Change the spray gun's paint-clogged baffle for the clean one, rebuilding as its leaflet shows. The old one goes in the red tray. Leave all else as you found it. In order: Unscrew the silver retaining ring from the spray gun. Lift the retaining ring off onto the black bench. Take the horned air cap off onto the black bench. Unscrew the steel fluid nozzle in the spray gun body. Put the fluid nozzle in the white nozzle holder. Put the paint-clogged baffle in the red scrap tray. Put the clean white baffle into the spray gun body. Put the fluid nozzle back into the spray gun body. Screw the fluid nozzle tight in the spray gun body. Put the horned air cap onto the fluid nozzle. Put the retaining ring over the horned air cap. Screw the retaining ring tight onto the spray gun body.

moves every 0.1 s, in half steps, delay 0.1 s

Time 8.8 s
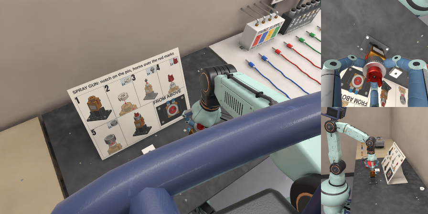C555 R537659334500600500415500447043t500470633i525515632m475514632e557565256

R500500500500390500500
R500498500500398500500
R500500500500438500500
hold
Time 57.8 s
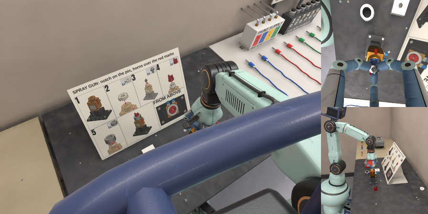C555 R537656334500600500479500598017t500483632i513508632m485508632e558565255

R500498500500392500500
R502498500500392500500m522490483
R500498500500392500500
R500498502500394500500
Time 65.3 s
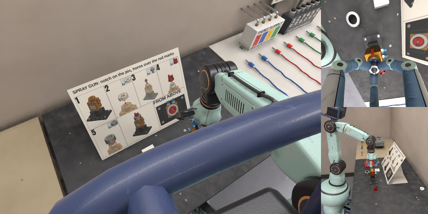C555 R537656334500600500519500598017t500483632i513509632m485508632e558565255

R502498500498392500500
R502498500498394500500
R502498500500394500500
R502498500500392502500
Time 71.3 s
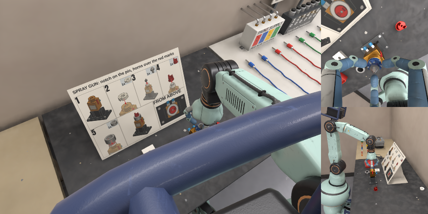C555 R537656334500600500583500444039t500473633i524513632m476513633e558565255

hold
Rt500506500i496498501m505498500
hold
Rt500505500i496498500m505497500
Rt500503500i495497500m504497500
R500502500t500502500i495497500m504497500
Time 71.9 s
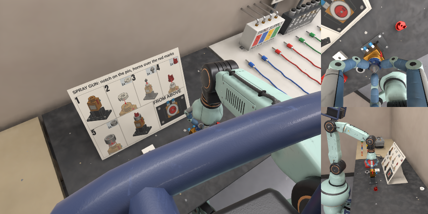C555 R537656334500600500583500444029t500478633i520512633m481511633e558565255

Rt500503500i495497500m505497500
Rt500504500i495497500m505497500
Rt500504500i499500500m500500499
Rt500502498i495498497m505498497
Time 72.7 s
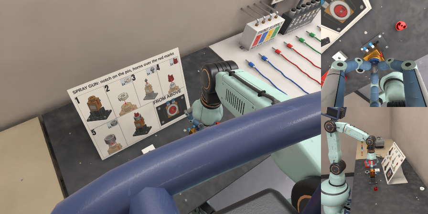C555 R538656334500600500583500444017t500483632i514508632m486508632e558565255

R498498500500454500500
R498498500500414500500
R498498500500398500500
R500498498500392500500
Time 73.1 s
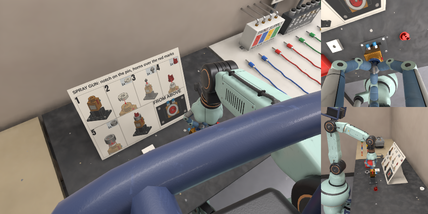C555 R538656334500600500599500485017t500483632i513509632m485507632e558565255

R500498498500394502500
R500498498500392502500
R500496498500392500500
R500496498500394500500
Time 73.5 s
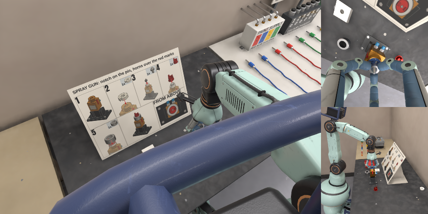C555 R537656334500600500579500562017t500483632i513509632m485507632e558565255

R500498498500392500500
R500498498500392500500
R500496500500392500500i481486483m522490483
R500496500500392500500
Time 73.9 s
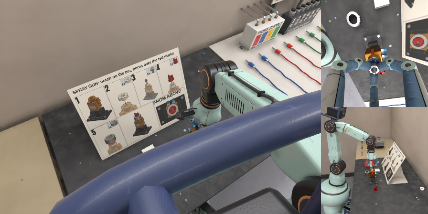C555 R537656334500600500508500600017t500483632i513509632m485507632e558565255

R500498500500394502500
R502498500500394500500
R502498500500394500500
R500498500498394500500
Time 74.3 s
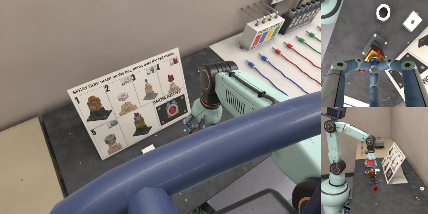C555 R537656334500600501433500574017t500483632i513509632m485507632e558565255

R500498500500392500500
R500498500500392500500
R500498500500392500500
R500498500500394500500i481486482m523491482
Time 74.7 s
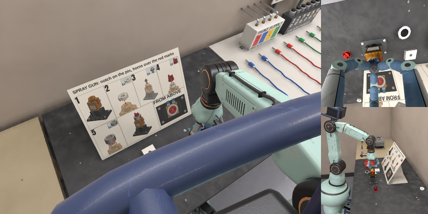C555 R537656334500600500400500502017t500483632i513509632m485507632e558565255

R500498500500392500500
R500498502500394500500
R500496502500392500500
R500496500500392500500
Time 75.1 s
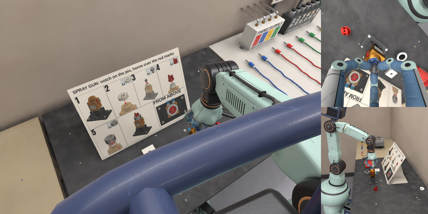C555 R537656334500600500430500429017t500483632i513509633m485507632e558565255

R500498500500392500500
R500498502500400500500
R500498502500438500500
R500498500500478500500
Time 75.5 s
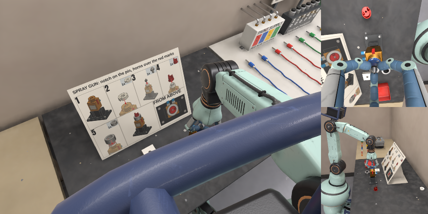C555 R537656334500600500492500400017t500483632i513509633m485507632e558565255

hold
hold
Rt500511493i485489487m518493488
R500498500500502500500t500504498i494496497m507497497
Rt500499500i501500500m499500500
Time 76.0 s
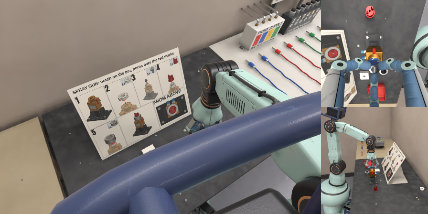C555 R537656334500600500502500400017t500483632i513508633m485507632e558565255

R498498500500510500500t500497500i503502500m497501500
R498498500500546500500t500495499i504502499m496502499
R500500500500586500500t500490500i509505499m491506499
R500500500500604500500t500493500i509505499m493505500
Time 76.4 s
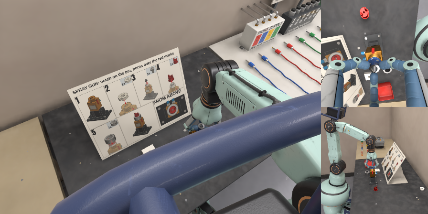C555 R537655334500600500477500403025t500479632i517510633m482509632e558565255

R500500500500606498500i505503500m496503500
R500500500500608498500
R500500500500608500500i500499500
R500500500500606500500
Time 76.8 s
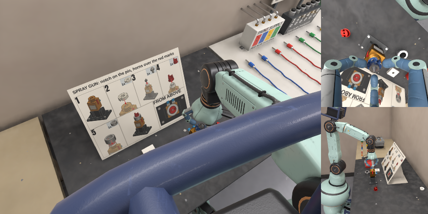C555 R537655334500600500414500450039t500473632i524514632m476513632e558565255

R500500500500608500500
R500500500500608500500
R500500500500608500500i499500500
R500500500500606500500
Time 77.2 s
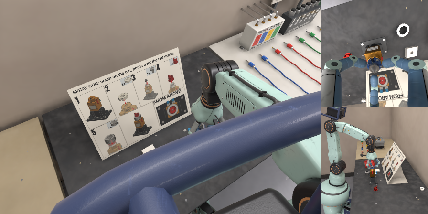C555 R537655334500600500404500529039t500473632i524513632m476513632e558565255

R500502500500606500500
R500500500500606500500
R500500500500604500500
R500500500500606500500
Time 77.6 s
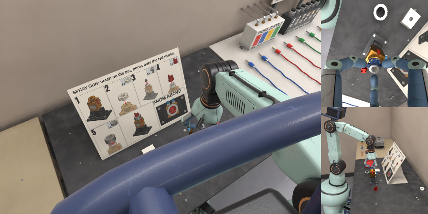C555 R537655334500600500455500590038t500473632i523513632m476513632e558565255

R500500500500608500500
R500500500500606500500
R500500500500606500500
R500500500500606500500
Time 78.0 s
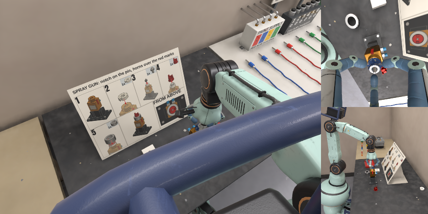C555 R537656334500600500535500594038t500473632i523513632m476513632e558565255

R500500500500608500500
R500500500500608500500
R500500500500606500500
R500500500500606500500
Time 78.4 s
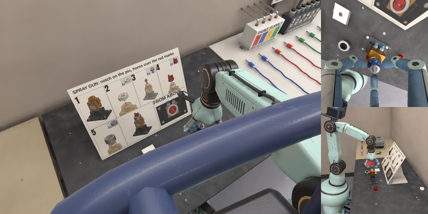C555 R537656334500600500592500539038t500473632i523513632m476513632e558565255

R500500500500608500500
R500500500500606500500
R500500500500598498500
R500500500500562498500
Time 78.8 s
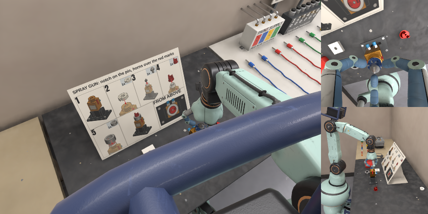C555 R537656334500600500592500460038t500473632i523513632m476513632e558565255

R500500500502520500500
hold
R500500500500500500500
Rt500505500i496498500m504498500
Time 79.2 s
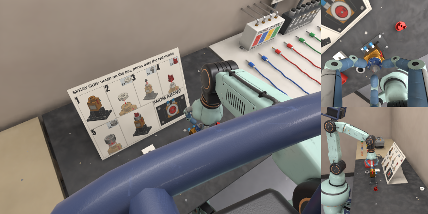C555 R537656334500600500583500444038t500473632i523513632m476513632e558565255

hold
Ri496498500m504498500
R502500500t500503500i496498500m504498500
Ri496498500m504498500
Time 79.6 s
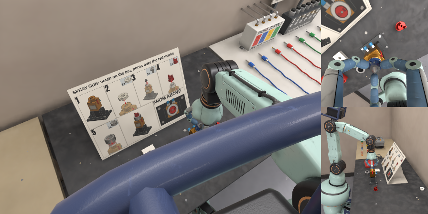C555 R537656334500600500583500444029t500478632i519511632m480511632e558565255

Rt500503500i496497500m504498500
Rt500503500i496497500m504498500
Rt500504500i496497500m504498500
Rt500504500i500501500m500501500
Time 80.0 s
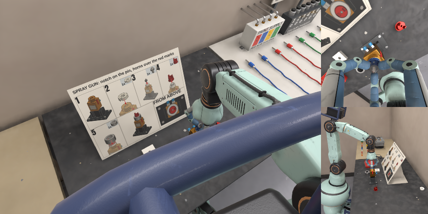C555 R538656334500600500583500444021t500481632i515509633m484509633e558565255

Rt500502498i495498497m504498497
Rt500507494i487493490m513493490
Rt500513491i480488484m520488484
R500500500500492500500t500514490i480488482m520488483
R498500500500454500500i480488483
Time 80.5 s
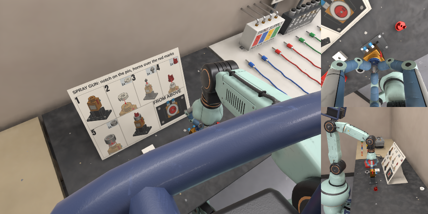C555 R538656334500600500583500444017t500483631i514508632m485508632e558565255

R498500500500414500500
R498498498500396500500t500513491
R500500498500392500500
R500500498500394500500
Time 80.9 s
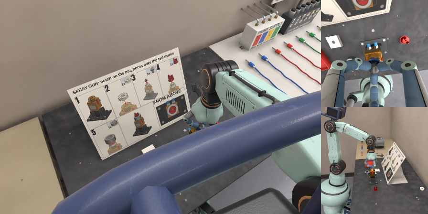C555 R538656334500600500599500486017t500483631i513509632m485507632e558565255

R500500498500392500500
R500500498500394500500
R500500498500392500500i482487484m522490484
R500500498498394500500
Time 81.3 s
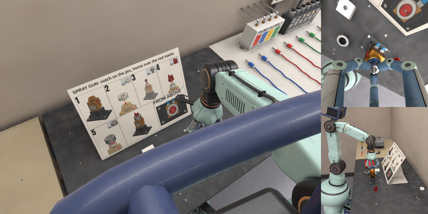C555 R537656334500600500571500570017t500483631i513509632m485507632e558565255

R502500498498394500500
R502500498500392500500
R502500498500392500500
R502502500500392500500
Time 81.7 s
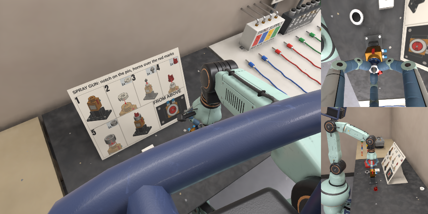C555 R537656334500600500509500600017t500483631i513509632m485507632e558565255

R502502500500392500500
R502502500500392500500
R502502500498394500500
R502502500498394500500i482487483m522491483
